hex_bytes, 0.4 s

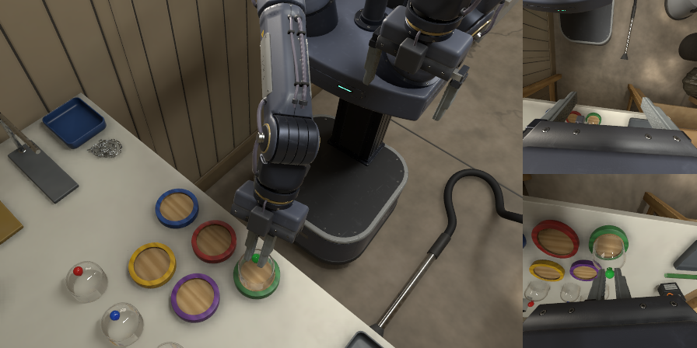R -5 703 317, -21 89 -40, 88 0 -48, 15. L 221 496 494, 0 100 0, 78 0 -62, 110. Camera 1594, 0 82 57, 100 0 0

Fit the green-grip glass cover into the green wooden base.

83B807867800800800EAB7FF7FF800800800800000
